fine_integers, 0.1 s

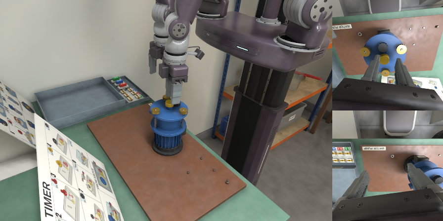R 317 -145 229, 0 0 -100, -19 98 0, 94. L 383 17 235, 1 -1 -100, 25 97 0, 38. Base. Camera 784 547 639, -48 -67 -57, -83 56 3
31730,-14502,22850,-3060,31247,-21,9384,38306,1696,23484,3939,31083,-63,3796,0,0,0

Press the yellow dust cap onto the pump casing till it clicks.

31745,-14459,22850,-3059,31246,-26,9384,37272,5478,26013,3958,31178,-27,7796,12,12,0
